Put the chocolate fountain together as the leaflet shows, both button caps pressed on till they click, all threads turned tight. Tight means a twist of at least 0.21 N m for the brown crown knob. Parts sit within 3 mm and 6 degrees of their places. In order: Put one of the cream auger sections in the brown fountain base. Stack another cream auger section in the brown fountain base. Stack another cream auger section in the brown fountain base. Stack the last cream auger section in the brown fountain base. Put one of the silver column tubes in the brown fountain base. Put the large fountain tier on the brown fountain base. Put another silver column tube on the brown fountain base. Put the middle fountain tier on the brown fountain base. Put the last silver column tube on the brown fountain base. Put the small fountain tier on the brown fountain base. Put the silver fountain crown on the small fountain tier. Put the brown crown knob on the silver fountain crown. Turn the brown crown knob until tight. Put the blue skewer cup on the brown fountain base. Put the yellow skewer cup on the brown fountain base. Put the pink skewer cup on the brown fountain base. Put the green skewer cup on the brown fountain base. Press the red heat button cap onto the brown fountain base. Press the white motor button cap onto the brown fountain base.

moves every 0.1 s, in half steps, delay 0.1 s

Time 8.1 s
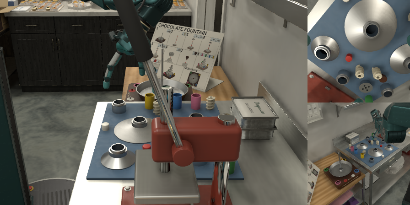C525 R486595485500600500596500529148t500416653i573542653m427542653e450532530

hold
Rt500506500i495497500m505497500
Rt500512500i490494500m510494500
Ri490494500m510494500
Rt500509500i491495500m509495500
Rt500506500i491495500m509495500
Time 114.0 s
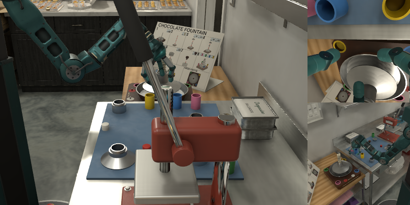C525 R510620552525596511420514558063t500460652i535520653m466520653e430602536

R552508402492500519500
R554508404490500518500
R555508402490498518500
R554506404491498516500
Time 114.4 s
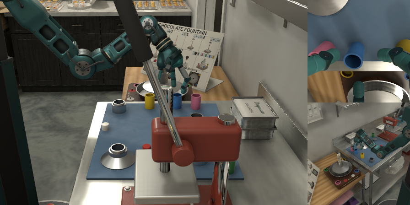C525 R519622534512599505418507557063t500460652i535520653m466520653e440596531

R554506404493498515500
R552506405495498509500
R547506411498498506500
R534504429
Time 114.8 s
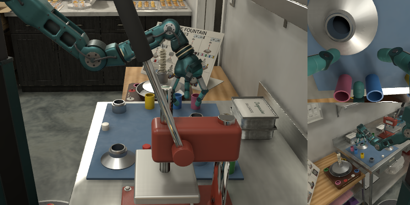C525 R530624514500600500417500555063t500460652i535520653m466520653e452586522

R520500452498500499500
R510500477
hold
R500500500
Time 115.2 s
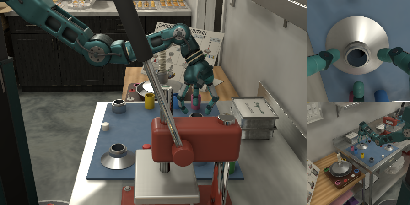C525 R535624502499600500417499555063t500460652i535520653m466520653e456580517

hold
R500502500
R502514501
R502524501
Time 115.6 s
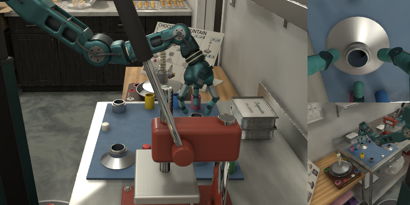C525 R535625502500600500417500555063t500460652i535520653m466520653e456581517

R502532501
R502534501
R500530500
R500520500
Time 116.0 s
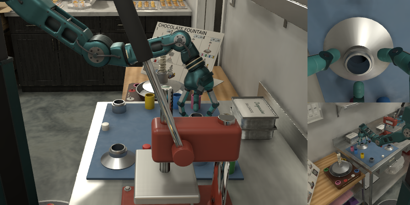C525 R535631503500600500417500555063t500460652i535520653m466520653e455581517

R500510500
hold
hold
hold
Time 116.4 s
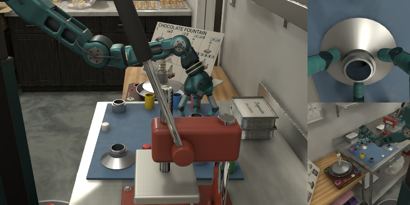C525 R535633503500600500417500555063t500460652i535520653m466520653e455582517

Rt500505500i496497500m505497500
hold
Rt500505500
Rt500505500i496497500m505497500
Rt500505500i496497500m505497500
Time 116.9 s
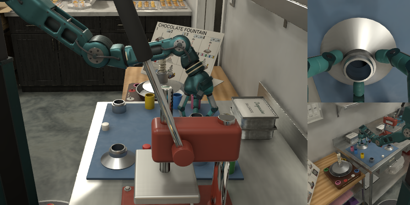C525 R535633503500600500417500555053t500465652i531518652m470517653e455582517

Rt500505500i496497500m505497500
Rt500501500i499500500m502499500
Rt500504499i495497499m506497498
Rt500507498i491495497m510494496
Rt500510497i488493496m513493495
R499490502
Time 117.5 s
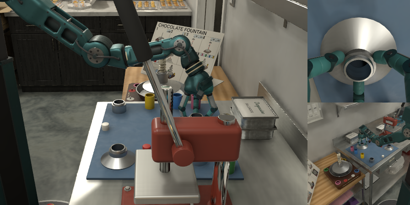C525 R535633503500600500417500555047t500468653i528516653m473516653e455582517

R499474502t500509497i489494496
R493456515500498497500
R482446537500494500500
R469442561500490500500
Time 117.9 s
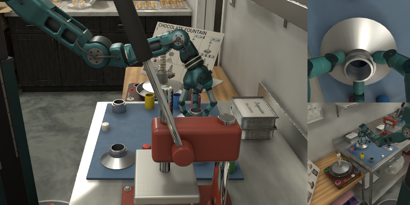C525 R534628505501600500416501554047t500468653i527516653m473516653e455582517

R465438575500488500500
R461438582499488502500
R461440585500488503500
R464442588500486503500
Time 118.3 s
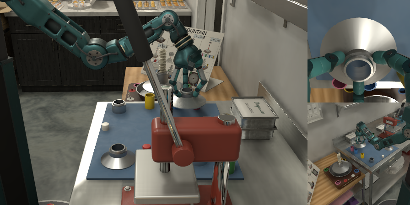C525 R527615520501600499412501547046t500468653i527516653m473516653e451586524

R466442589500486503500
R467440590499486502500
R470440590500484500500
R473442590502484501500
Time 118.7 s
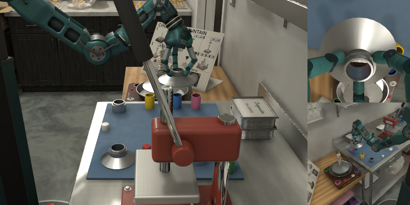C525 R520603539500600499408501538046t500468653i527516653m473516653e451585533

R476444590500484503500
R479444592502484501500
R482448595502484501500
R485452598500482500500
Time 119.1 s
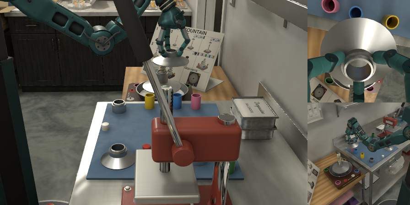C525 R515592558500600499404500527046t500468653i527516653m473516653e452580544

R488458600500482500500
R488468603502484501500
R488480606502486501500
R485494603500486500500
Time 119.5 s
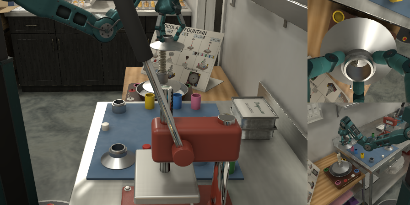C525 R512584582499600499401499514046t500468653i527516653m473516653e452570559

R482506601501486498500
R482514582501490498500
R487518552503494500500
R492524525
